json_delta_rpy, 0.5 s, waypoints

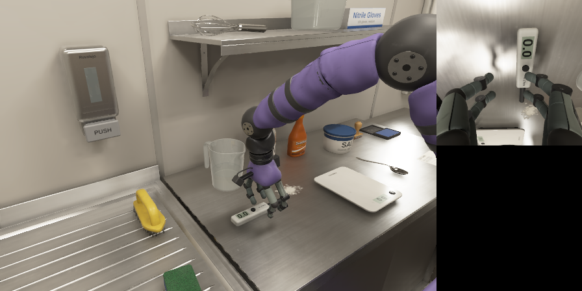R 190 -458 56, -18 0 -98, 1 -100 0, 53, tips 18 -34 147, 18 35 147, -18 34 146, -18 -34 146. Camera 634 21 527, -47 -78 -41, -85 53 -2

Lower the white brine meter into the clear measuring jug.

{"arm": {"position": {"x": 14.8, "y": -6.8, "z": 0.1}, "rotation": {"roll": 0.1, "pitch": 0.1, "yaw": 0.0}, "thumb": {"thumb_x": 0.0, "thumb_y": 0.0, "thumb_z": 0.7}, "index": {"index_x": 0.0, "index_y": -0.5, "index_z": -0.5}, "middle": {"middle_x": 0.0, "middle_y": 0.4, "middle_z": 0.0}, "ring": {"ring_x": 0.0, "ring_y": -0.3, "ring_z": 0.0}}}
